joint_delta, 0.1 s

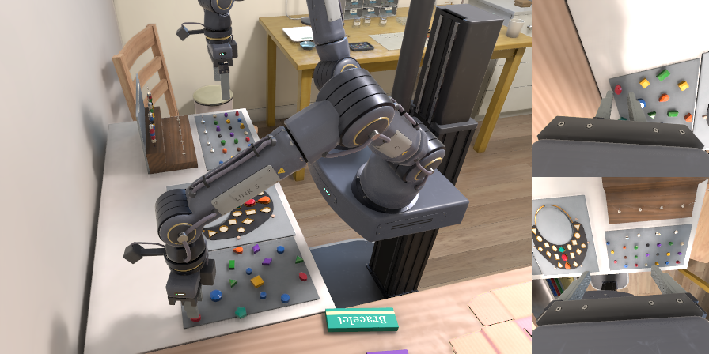R joints -12 12 6 99 -21 77 24, 409 -178 1034, 0 0 -100, 0 -100 0, 110. L joints 16 45 4 71 -25 62 -21, 565 353 846, -1 0 -100, -33 -95 1, 26. Torso joints 462. Camera 555 830 1497, -21 -77 -61, -97 26 0

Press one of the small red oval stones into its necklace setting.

L502506499488497504491500
